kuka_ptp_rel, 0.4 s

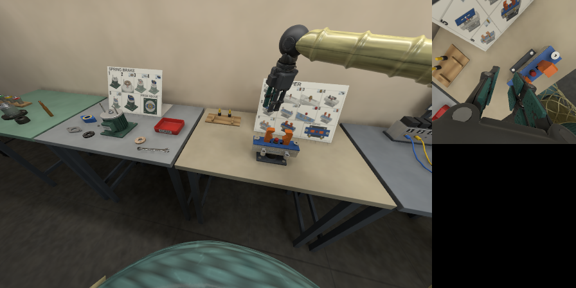R joints 119 34 78 96 -69 -87 -59, 757 -75 237, 9 5 -99, -87 -48 -10, 30. Torso joints 536. Base. Camera 132 20 532, 72 18 -67, 24 -97 0

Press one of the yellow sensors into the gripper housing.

PTP_REL {A1 -3.85, A2 -9.10, A3 2.77, A4 -9.92, A5 -5.30, A6 3.86, A7 -25.80}
